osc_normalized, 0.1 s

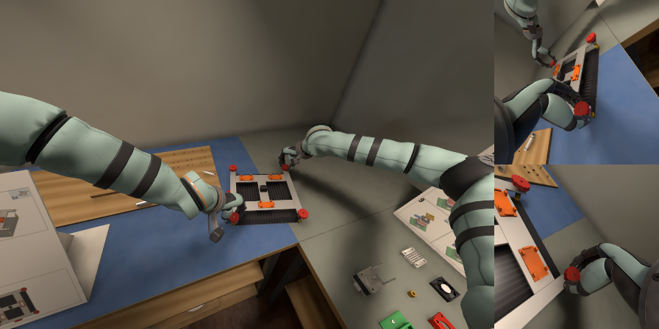R 627 -286 46, -1 0 -100, 98 22 -1, 24, tips 12 21 104, 20 57 105, 5 58 105. L 447 -52 47, 0 1 -100, -55 84 0, 24, tips 13 -22 104, 20 -58 106, 5 -58 105. Base. Head -12 30. Camera 192 -20 481, 72 -18 -67, -20 -98 4

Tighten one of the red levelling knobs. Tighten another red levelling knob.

[0.000, 0.000, 0.000, 0.003, -0.003, -0.310, 0.78, 0.000, 0.000, 0.000, 0.000, 0.000, 0.000, 0.000, 0.000, 0.000, -0.002, -0.003, 0.001, -0.004, 0.000, -0.310, 0.78, -0.002, 0.007, 0.003, 0.000, 0.000, 0.000, 0.000, 0.000, 0.000, 0.000, 0.000, 0.000, 0.000, 0.000]
